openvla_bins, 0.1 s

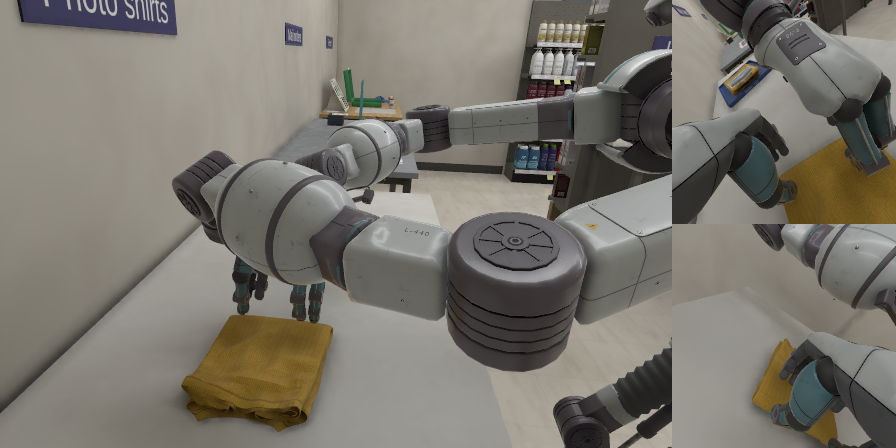R -40 144 816, -6 97 24, -15 23 -96, 44, tips 21 26 153, 29 90 155, 6 91 155. L -159 134 833, -5 97 24, -15 23 -96, 44, tips 21 -26 153, 30 -90 154, 6 -90 154. Base. Camera 494, 3 -93 -36

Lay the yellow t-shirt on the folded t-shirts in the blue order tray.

128 130 128 128 128 128 94 128 128 128 128 128 128 128 128 128 128 130 129 128 128 128 95 128 128 128 128 128 128 128 128 128 128 128 128
